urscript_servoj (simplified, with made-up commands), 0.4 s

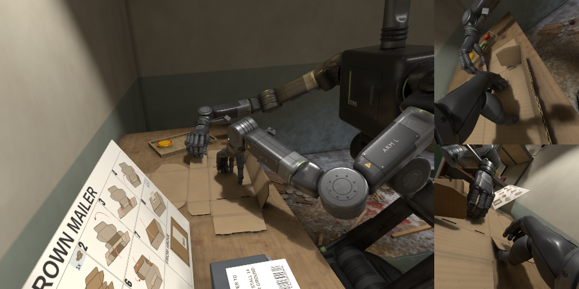R joints 57 39 -50 55 130 -66 -83, 586 -201 832, 10 55 -83, 28 79 55, 32, tips 15 23 125, 21 70 126, 4 70 125, -12 71 122, -27 73 109. L joints 57 15 -58 89 63 -71 -18, 479 -53 817, 1 0 -100, -25 97 0, 72, tips 15 -3 125, 21 -90 125, 4 -89 125, -13 -91 122, -28 -92 108. Torso joints 248. Base. Camera 595 757 1277, -7 -92 -39, -99 10 -6
right: servoj([0.9981, 0.6765, -0.8782, 0.9616, 2.2735, -1.1592, -1.4539])
right: rq_move(170)
right: set_thumb([0.015, 0.023, 0.125])
right: set_index([0.021, 0.070, 0.126])
right: set_middle([0.004, 0.070, 0.125])
right: set_ring([-0.012, 0.071, 0.122])
right: set_little([-0.027, 0.073, 0.109])
left: servoj([0.9982, 0.2636, -1.0056, 1.5494, 1.0982, -1.2334, -0.3192])
left: rq_move(65)
left: set_thumb([0.015, -0.003, 0.125])
left: set_index([0.021, -0.090, 0.125])
left: set_middle([0.004, -0.089, 0.125])
left: set_ring([-0.013, -0.091, 0.122])
left: set_little([-0.028, -0.092, 0.108])
set_torso([0.248])
set_base([0.000, 0.000, 0.0000])

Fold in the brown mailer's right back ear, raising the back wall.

right: servoj([1.1511, 0.5910, -0.9827, 0.8794, 2.1451, -1.2312, -1.3679])
right: rq_move(174)
right: set_thumb([0.015, 0.024, 0.124])
right: set_ring([-0.012, 0.070, 0.122])
left: servoj([0.9904, 0.2584, -1.0221, 1.5307, 1.0822, -1.2350, -0.3188])
left: rq_move(57)
left: set_thumb([0.016, -0.003, 0.124])
left: set_index([0.021, -0.091, 0.125])
left: set_middle([0.003, -0.093, 0.126])
left: set_ring([-0.012, -0.090, 0.122])
left: set_little([-0.027, -0.092, 0.108])
set_base([0.000, 0.000, -0.0002])
